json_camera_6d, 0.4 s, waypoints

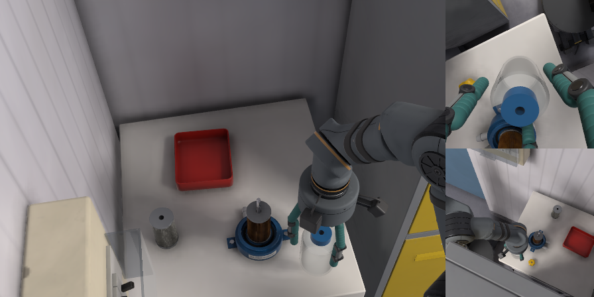R 190 179 1113, 6 61 79, 44 70 -57, 84. Camera 1089, -5 -61 -79
{"arm": {"position": [0.190, 0.179, 1.113], "rotation": [0.898, -0.377, 0.225, 0.436, 0.699, -0.567], "gripper": 0.084}}

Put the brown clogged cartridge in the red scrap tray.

{"arm": {"position": [0.187, 0.154, 1.082], "rotation": [0.898, -0.377, 0.225, 0.435, 0.699, -0.567], "gripper": 0.084}}
